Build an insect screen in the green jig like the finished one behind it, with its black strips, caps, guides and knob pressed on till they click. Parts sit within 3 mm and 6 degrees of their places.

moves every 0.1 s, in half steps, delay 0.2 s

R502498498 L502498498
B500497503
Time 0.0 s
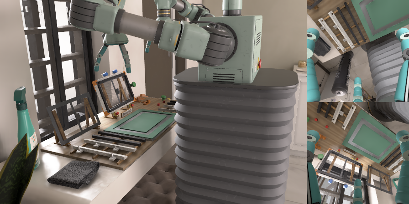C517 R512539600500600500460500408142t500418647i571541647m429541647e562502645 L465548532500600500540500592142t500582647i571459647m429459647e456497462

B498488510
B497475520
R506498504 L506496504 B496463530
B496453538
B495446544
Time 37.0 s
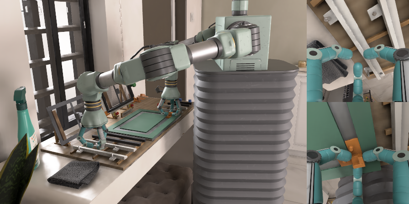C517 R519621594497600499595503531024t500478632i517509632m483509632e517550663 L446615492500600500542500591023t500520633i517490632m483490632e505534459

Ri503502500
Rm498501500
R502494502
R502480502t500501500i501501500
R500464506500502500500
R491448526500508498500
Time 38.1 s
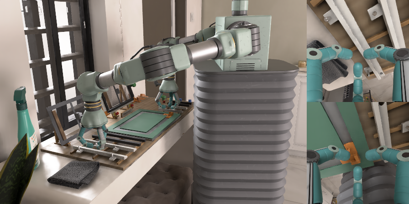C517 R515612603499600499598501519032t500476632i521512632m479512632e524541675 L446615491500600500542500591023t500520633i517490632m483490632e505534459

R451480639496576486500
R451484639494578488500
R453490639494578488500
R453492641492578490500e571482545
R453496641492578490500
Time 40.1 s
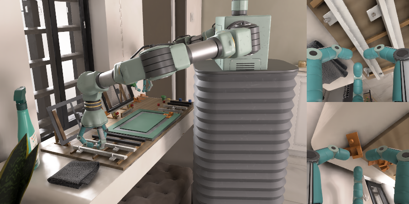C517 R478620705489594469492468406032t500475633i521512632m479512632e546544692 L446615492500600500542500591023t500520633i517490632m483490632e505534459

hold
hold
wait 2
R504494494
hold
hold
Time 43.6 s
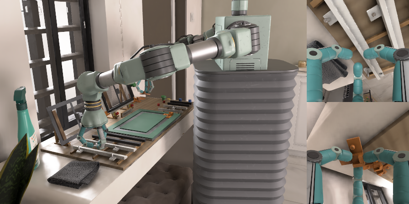C517 R484618697491596472491471405021t500480632i515510631m485509632e556541698 L446615492500600500542500591023t500520633i517490632m483490632e505534459

R545460359506492498500
R539464343508490498500
R531468335510488498500i493493494m508494494
R524472329512486498500e456502485
R520476330512486498500
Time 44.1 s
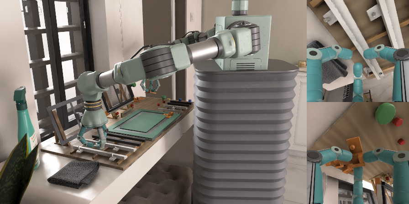C517 R493611670493597477496476403021t500480632i515510631m485509631e563537701 L446615492500600500542500591023t500520633i517490632m483490632e505534459

R516480328512486498500
R512484328512486496500t500508495i493494495m507493495
R508486328514486498500
R504488328514486498500
R502490330514486500500
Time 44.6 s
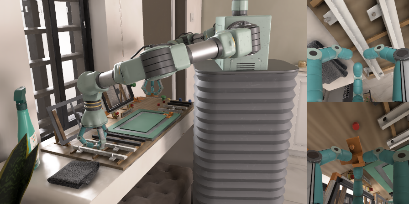C517 R495608638497599484505484401021t500480633i516509631m485509631e551539696 L446615492500600500542500591023t500520633i517490632m483490632e505534459

R502494328514484500500e361514377
R500496330514484500500
R498498328514484500500
R496500330514486500500
R496502328514486500500
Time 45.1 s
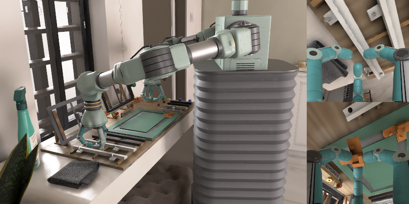C517 R495607600498600495516496401021t500479633i515509631m485509631e519544669 L446615492500600500542500591023t500520633i517490632m483490632e505534459

R494504330514486502500i493493495m506493495
R492508330514484502500
R492512330514484502500
R493516338512486502500
R493520348510488504500
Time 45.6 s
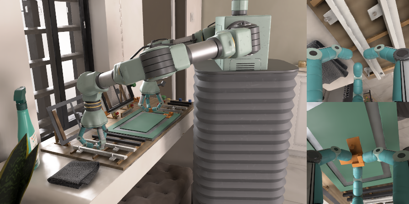C517 R494608569498600505525505403021t500479633i515509631m485509631e504544639 L446615491500600500542500591023t500520633i517490632m483490632e505534459

R493526368508490504500
R494530390506492502500
R494534420504494502500
R497534450t500509494i494493496m506493496
R499530474
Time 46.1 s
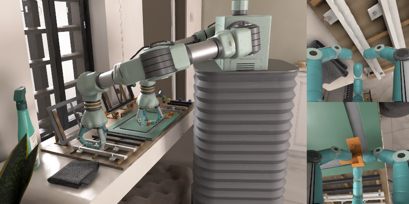C517 R491614538497599513533513406021t500479633i515509631m485508631e502545600 L446615491500600500542500591023t500520633i517490632m483490632e505534459

hold
hold
hold
R502498502
hold
hold
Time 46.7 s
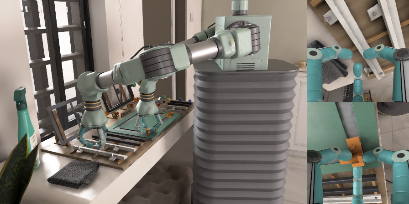C517 R491619535496599513534513407021t500479633i515509632m485508632e504548596 L446615491500600500542500591023t500520633i517490632m483490632e505534459

hold
R502498504
R502498506i495492496m505493496
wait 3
R502498502502500500500
R504500500508500502500
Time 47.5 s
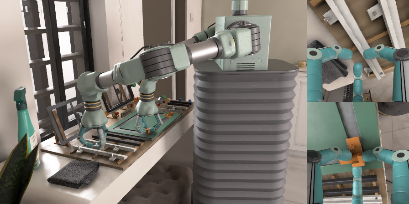C517 R491619535496599513534513407021t500479633i516508632m484508632e504548597 L446615491500600500542500591023t500520633i517490632m483490632e505534459

R504504498516500506500
R504504498
R502506500
R502504500500500500500
R504504500496500498500
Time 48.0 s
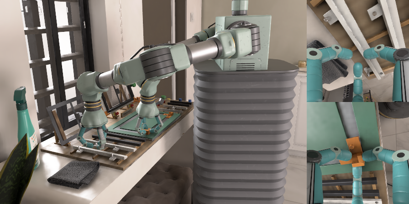C517 R491620535494598520533521408021t500479633i516508632m484508632e505547592 L446615491500600500542500591023t500520633i517490632m483490632e505534459

R504502502490500496500
R502502502486500496500
R502500504486500496500
R502500502488500496500
hold
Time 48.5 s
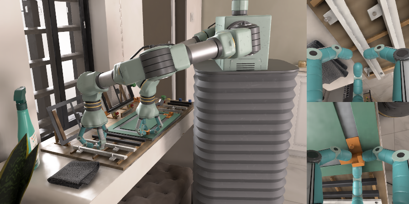C517 R491621535496599514534514407022t500479633i516508632m484508632e504549595 L446615491500600500542500591023t500520633i517490632m483490632e505534459

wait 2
Rt500507495i496495496m503495497
Rt500503499i498498499m501498499
Rt500499500i501500500m499500500
Rt500498500i502501500m498501500
Rt500496500i503502500m497502500
Rt500496500i504502500m496502500
Rt500498500i504503500m496503500
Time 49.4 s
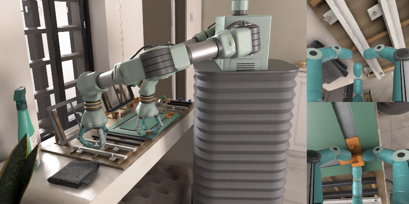C517 R491621535497599511534511407024t500477632i517508632m483508632e504550597 L446615491500600500542500591023t500520633i517490632m483490632e505534459

hold
R502494502t500501500i501502500
R502480504
R502464508500498500500m500501500
R505452532500496500500
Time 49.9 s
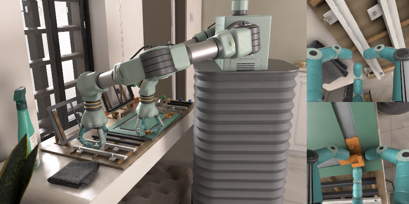C517 R491621535497599511534511407033t500475633i521511632m479511632e504550597 L446615491500600500542500591023t500520633i517490632m483490632e505534459

R509448562498490500500
R514452600498480500500
R517456628498470498500
R517464648498460498500
R517472658498456498500
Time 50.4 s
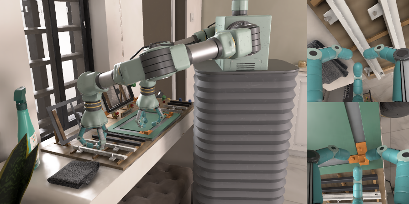C517 R492613542496599510538511408033t500475632i521512632m479512632e501545607 L446615491500600500542500591023t500520633i517490632m483490632e505534459

R517478662498452498500
R517484664498450496500
R513486664498450496500
R511490664498450496500
R509492662498448496500
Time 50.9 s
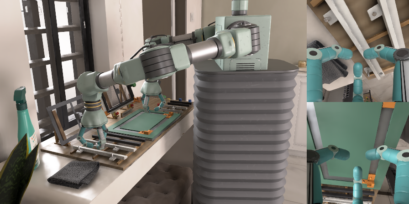C517 R495607577495600506568508427033t500475633i521512632m479512632e505536646 L446615491500600500542500591023t500520633i517490632m483490632e505534459

R509494662498448496500
R507496662498448498500
R503498664498448498500
R499500662498448496500
R497504662498448496500
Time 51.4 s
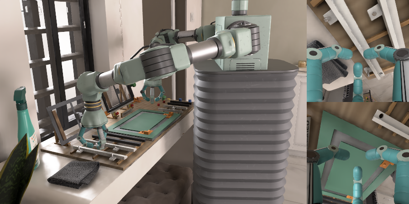C517 R496607611495600503589505456033t500475633i521512632m479512632e523530677 L446615492500600500542500591023t500520633i517490632m483490632e505534459

R493506660498448496500
R489508660500448498500
R481512660500448498500e573482548
R473516659500450498500
R463522655500452496500
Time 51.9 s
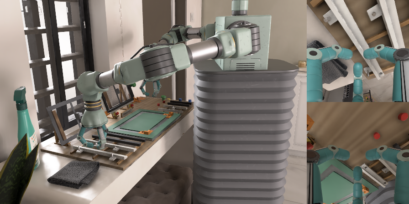C517 R495608644498600500600502491033t500475633i521512632m479512632e543525694 L446615492500600500542500591023t500520633i517490632m483490632e505534459

R451526649502456498500
R435534629502464498500
R422538606502474500500
R421536568502484500500
R433530535
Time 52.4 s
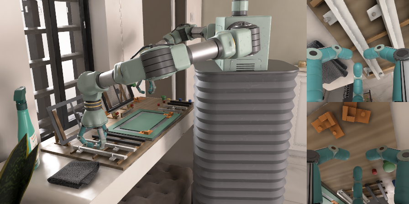C517 R485614674500600499598500521033t500475633i521512632m479512632e545526695 L446615492500600500542500591023t500520633i517490632m483490632e505534459

R456518513
hold
R496498500500500502500
hold
hold
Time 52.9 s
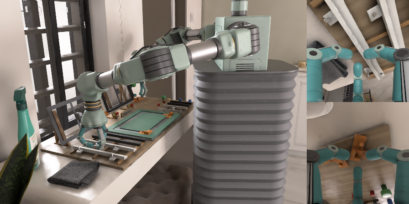C517 R474619681500600500597500526033t500475633i521512632m479512632e538530690 L446615492500600500542500591023t500520633i517490632m483490632e505534458

hold
hold
hold
R502496496
hold
R502496496
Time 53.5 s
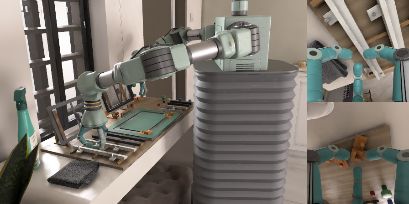C517 R474619681500600500597500526033t500475633i521512632m479512632e538530690 L446615492500600500542500591023t500520633i517490632m483490632e505534459

hold
hold
R502506498
R502514498
R504520498
R502520500
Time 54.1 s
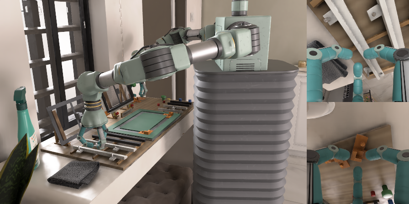C517 R474620681500600500597500526033t500475633i521512632m479512632e538530690 L446615492500600500542500591023t500520633i517490632m483490632e505534459

R502514500
R502510500502500500500
hold
hold
hold
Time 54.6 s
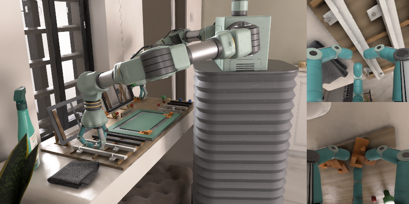C517 R474624681500600500597500526033t500475633i521512632m479512632e537532689 L446615492500600500542500591023t500520633i517490632m483490632e505534459

hold
Rt500505500i496498500m504498500
hold
Rt500504500i496498500
Rt500503500i496498500m504498500
Rt500501500i500501500m501499500
Rt500501498i496498498m503498498
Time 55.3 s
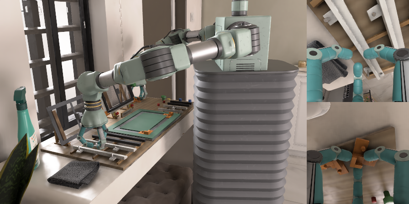C517 R474624681500600501597500526024t500480633i517510633m483510632e537532689 L446615492500600500542500591023t500520633i517490632m483490632e505534459

Rt500504497i492496495m507496495
Rt500504497
R504492498i494496496
R506482496
R518472490
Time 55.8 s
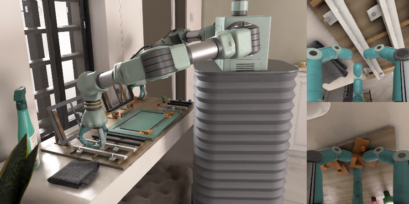C517 R474624681500600501597500526022t500481632i516509632m483509632e537532689 L446615492500600500542500591023t500520633i517490632m483490632e505534459

R536468477
R555466463500502500500
R569464443
R572462420500506500500
R570458395500510500500
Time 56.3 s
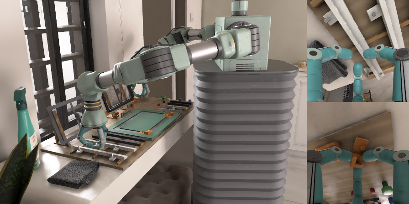C517 R481618676500600501597500525022t500480632i516509632m483509632e543528693 L446615492500600500542500591023t500520633i517490632m483490632e505534458

R557458371502518498500e486482492
R541460351502524498500e453480473
R521464340504530498500i493496496m507497496e425490452
R503470334504534498500e403496432
R489476332504538496500t500505497i492496495m508496495
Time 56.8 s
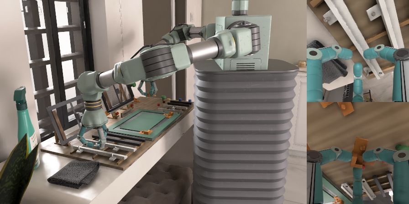C517 R491611650500600502599500513022t500481632i516509632m483509632e541524692 L446615492500600500542500591023t500520633i517490632m483490632e505534459

R475480334502538496500t500506497i491495494m509496495
R465484337502540496500i490495493m509496494
R457488339502540498500
R451492339504542498500
R445496341504542498500t500506496i490494493
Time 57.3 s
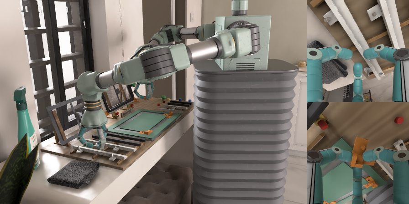C517 R486607616503600504599497486022t500481632i517509632m483509631e518526672 L446615492500600500542500591023t500520633i517490632m483490632e505534459

R441498343502542496500
R437502347502542496500
R433506349502540498500
R429512351502540498500
R429516359502538498500
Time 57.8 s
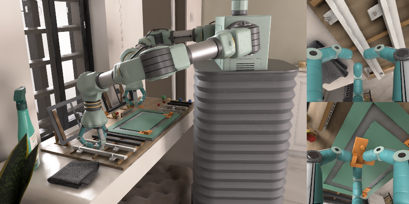C517 R473607584508600505590495457022t500481632i517509632m483508631e503531641 L446615491500600500542500591023t500520633i517490632m483490632e505534459

R431520371500534498500
R440526387500528498500
R448532409500520500500
R461536433500514500500
R475538461
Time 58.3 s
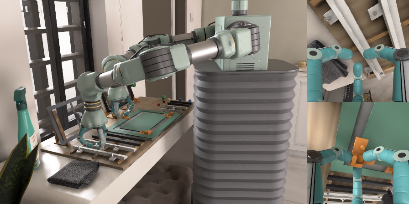C517 R461612559511599504579494439022t500481632i517509632m483508631e499535613 L446615491500600500542500591023t500520633i517490632m483490632e505534459

R488532482
hold
hold
hold
R506496504500500502500m510497495
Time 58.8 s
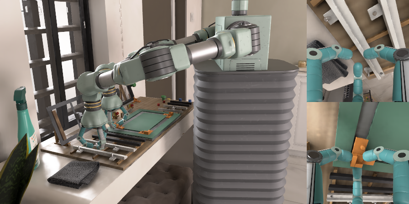C517 R456618552512599504576493435022t500481632i517509632m483508631e503542592 L446615491500600500542500591023t500520633i517490632m483490632e505534459

hold
hold
R504496504
hold
hold
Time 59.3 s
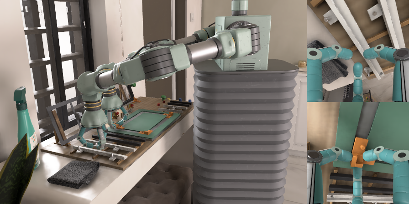C517 R456619552511599504576494435022t500481632i517509632m484509632e503542593 L446615491500600500542500591023t500520633i517490632m483490632e505534459

hold
hold
hold
R508496504
R510496506
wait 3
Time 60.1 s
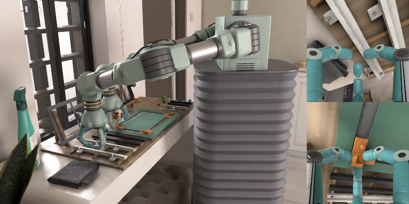C517 R456619552511599504576494435022t500481632i517509632m484509632e503542593 L446615491500600500542500591023t500520633i517490632m483490632e505534459

R506496504
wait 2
R506500504500500498500t500506497i489493492m509497495
R506502502502500498500
R506506502500500500500
R504504502500500504500
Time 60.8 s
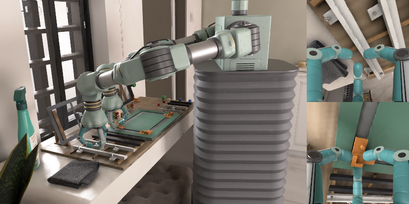C517 R456619552512599504576494435022t500481632i517509632m484509632e503542593 L446615491500600500542500591023t500520633i517490632m483490632e505534459

R504504504
R502502504500500502500
R502502504500502500500
R504502502
hold
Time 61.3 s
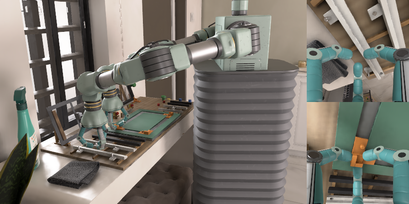C517 R456620552510599504576495435022t500481632i517509632m484509632e503543592 L446615491500600500542500591023t500520633i517490632m483490632e505534459

R504500504
hold
hold
hold
Rt500504498i491495494m507498497
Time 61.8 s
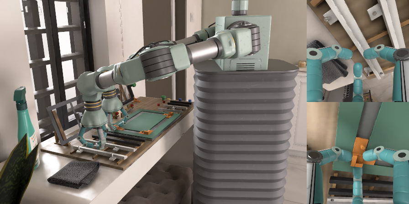C517 R456621552511599504575495435022t500481632i517509632m484509632e504543591 L446615491500600500542500591023t500520633i517490632m483490632e505534459

Rt500501499i497498498m502499499
Rt500499500i501500500m499500500
Rt500497500i502501500m498501500
Rt500496500i503502500m497502500
Rt500496500i504502500m497502500
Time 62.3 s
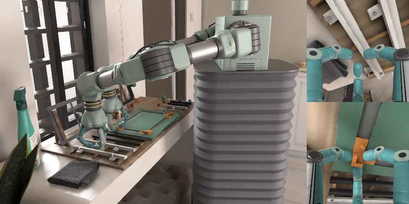C517 R455621552511599504576495435023t500480632i518509632m484509632e504543591 L446615491500600500542500591023t500520633i517490632m483490632e505534459

R508496502i502502500m497502500
R508496502
R506494502
R502482504
R498468508
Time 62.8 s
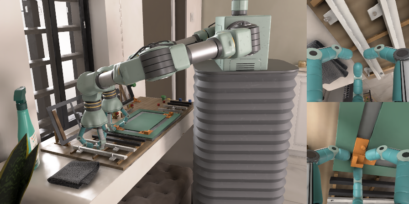C517 R455621552511599504576495435031t500476632i521512632m480511632e504543592 L446615491500600500542500591023t500520633i517490632m483490632e505534459

R505462534500498502500m499501501
R515466564500496502500
R532474593498494502500
R548482609498490502500
R561486621498486502500
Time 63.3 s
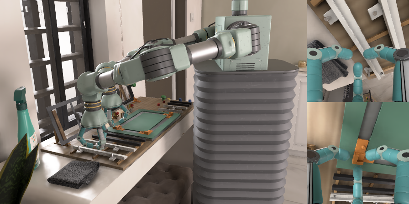C517 R456616558510599505576496436032t500476632i521512632m479512633e500539605 L446615491500600500542500591023t500520633i517490632m483490632e505534459

R573490631498480502500
R579492642498476502500
R583494650498474504500
R583496654498474504500
R581498654496474504500
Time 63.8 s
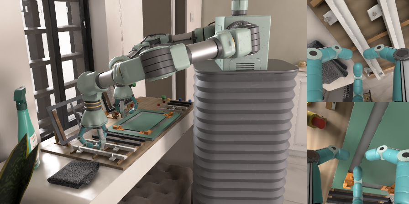C517 R468614584507600504584497445032t500476632i521512632m479512633e503535641 L446615491500600500542500591023t500520633i517490632m483490632e505534459

R577500656496474502500
R571502659496474502500
R565502661498476502500
R557502663498476504500
R547504665496476504500
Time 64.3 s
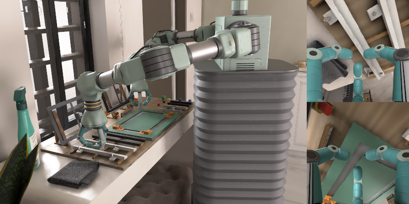C517 R483614616503600503592498462032t500476632i521512632m479512633e520531673 L446615492500600500542500591023t500520633i517490632m483490632e505534459

R531506667496476504500
R509508666496478502500
R477510663498482502500
R445510649500488502500
R415512622
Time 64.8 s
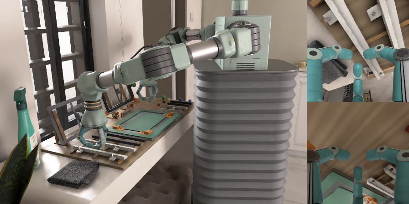C517 R490616650500600500597500478032t500476632i521512632m479512633e541529692 L446615492500600500542500591023t500520633i517490632m483490632e505534459

R398510588
R403506554500498500500
R425502528
R458500511
hold
